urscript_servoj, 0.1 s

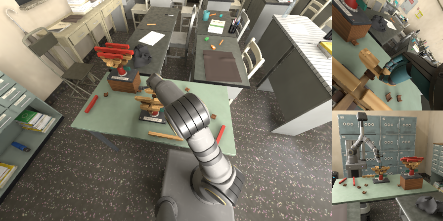R joints -61 36 -27 91 -17 25 54, 510 316 193, 3 2 -100, 100 6 3, 15, tips 14 25 105, 18 53 106, 3 53 105. Torso joints 584. Base. Head 10 57. Camera 9 172 763, 54 9 -84, 17 -98 0
servoj([-1.0643, 0.6322, -0.4683, 1.5863, -0.2968, 0.4420, 0.9379])
rq_move(208)
set_thumb([0.014, 0.025, 0.105])
set_index([0.018, 0.053, 0.106])
set_middle([0.003, 0.053, 0.105])
set_torso([0.584])
set_base([0.000, 0.000, 0.0000])
set_head([0.1749, 0.9937])

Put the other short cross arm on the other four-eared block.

servoj([-1.0669, 0.6516, -0.4714, 1.5936, -0.2982, 0.4166, 0.9497])
rq_move(254)
set_thumb([0.014, 0.041, 0.100])
set_index([0.018, 0.045, 0.103])
set_middle([0.003, 0.046, 0.102])
